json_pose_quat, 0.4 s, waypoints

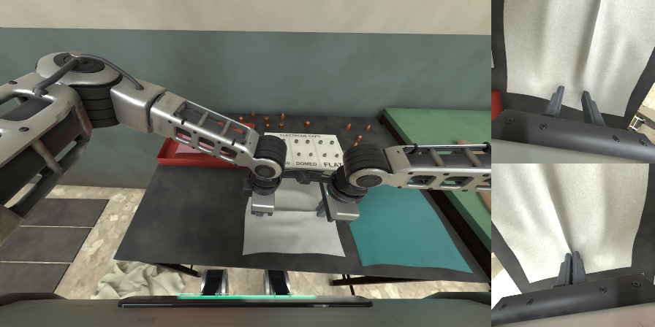R 287 -208 14, 0 0 -100, 100 -9 0, 2. L 303 -40 21, 0 0 -100, -100 9 0, 34. Base. Head 0 52. Camera 115 0 451, 61 0 -79, 0 -100 0
{"right": {"position": [0.287, -0.208, 0.014], "rotation": [0.001, -0.737, -0.676, -0.001], "gripper": 0.002}, "left": {"position": [0.303, -0.040, 0.021], "rotation": [0.001, -0.674, 0.738, -0.002], "gripper": 0.034}, "base": [0.000, 0.000, 0.000], "head": [-0.001, 0.909]}

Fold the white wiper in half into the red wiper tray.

{"right": {"position": [0.287, -0.209, 0.012], "rotation": [0.000, -0.738, -0.675, 0.000]}, "left": {"position": [0.302, -0.041, 0.018], "rotation": [0.001, -0.675, 0.738, -0.001], "gripper": 0.056}, "head": [-0.002, 0.907]}
